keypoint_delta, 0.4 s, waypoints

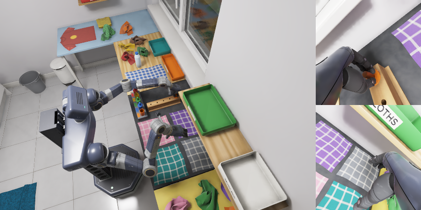R 54 1066 496, 0 100 0, 96 0 29, 96, tips 15 -12 123, 21 106 124, 4 106 125, -13 107 122, -28 104 102. L 89 1254 958, 0 100 0, -96 1 -30, 8, tips 16 -33 124, 24 -54 126, 6 -57 126, -9 -40 61, -21 -39 55. Base. Camera 1338, -5 82 57, 100 6 0

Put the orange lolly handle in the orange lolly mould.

R500500500 L500470500508501502493501498t500493497i499503499m500504499r499499498l500499498 B500500500
